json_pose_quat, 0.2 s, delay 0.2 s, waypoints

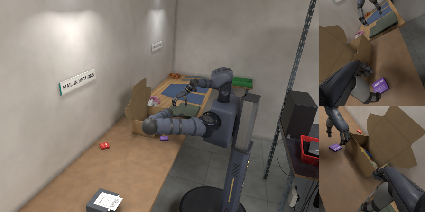R 458 -231 961, 1 1 -100, 77 63 1, 80, tips 15 -1 124, 21 94 125, 3 94 125, -13 95 122, -28 96 107. L 416 71 880, 1 -1 -100, -64 77 -2, 59, tips 15 -10 125, 21 -84 126, 4 -84 126, -12 -85 122, -28 -87 109. Base. Camera -299 1369 1742, 47 -78 -41, -85 -52 3
{"right": {"position": [0.458, -0.231, 0.961], "rotation": [0.002, 0.429, 0.903, 0.006], "gripper": 0.080, "thumb": [0.015, -0.001, 0.124], "index": [0.021, 0.094, 0.125], "middle": [0.003, 0.094, 0.125], "ring": [-0.013, 0.095, 0.122], "little": [-0.028, 0.096, 0.107]}, "left": {"position": [0.416, 0.071, 0.880], "rotation": [0.005, -0.340, 0.940, -0.008], "gripper": 0.059, "thumb": [0.015, -0.010, 0.125], "index": [0.021, -0.084, 0.126], "middle": [0.004, -0.084, 0.126], "ring": [-0.012, -0.085, 0.122], "little": [-0.028, -0.087, 0.109]}, "base": [0.000, 0.000, 0.000]}

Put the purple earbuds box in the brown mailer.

{"right": {"position": [0.460, -0.235, 0.963], "rotation": [0.004, 0.427, 0.904, 0.005], "gripper": 0.079, "middle": [0.004, 0.093, 0.125], "little": [-0.028, 0.096, 0.106]}, "left": {"position": [0.415, 0.070, 0.839], "rotation": [0.006, -0.370, 0.929, -0.008], "ring": [-0.012, -0.086, 0.122]}}
